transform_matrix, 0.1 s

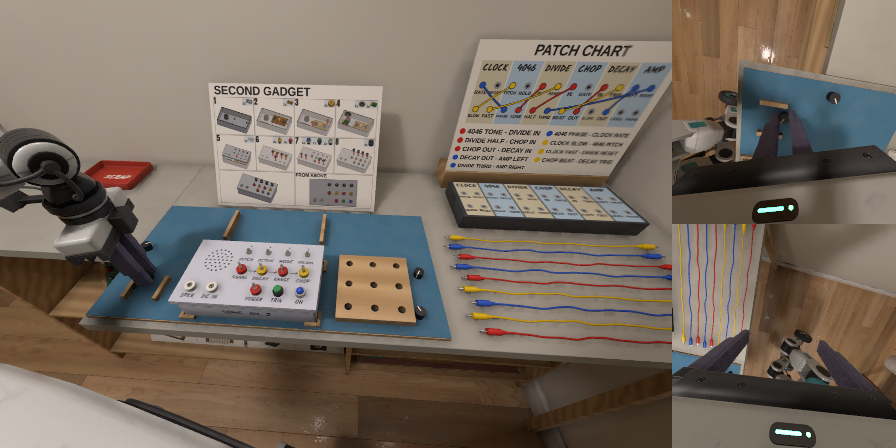R 300 -386 254, 0 0 -100, -94 -33 0, 128. L 315 474 29, 0 0 -100, 85 52 0, 18. Base. Camera 148 25 457, 68 21 -70, 30 -95 0
right matrix: 0.327 -0.945 -0.001 0.300 -0.945 -0.327 0.001 -0.386 -0.001 0.000 -1.000 0.254; gripper: 0.128
left matrix: -0.524 0.852 -0.001 0.315 0.852 0.524 0.003 0.474 0.004 0.001 -1.000 0.029; gripper: 0.018
base: 0.000 0.000 0.000

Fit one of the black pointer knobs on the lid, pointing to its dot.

left matrix: -0.524 0.852 0.000 0.315 0.852 0.524 0.003 0.474 0.003 0.001 -1.000 0.046; gripper: 0.000
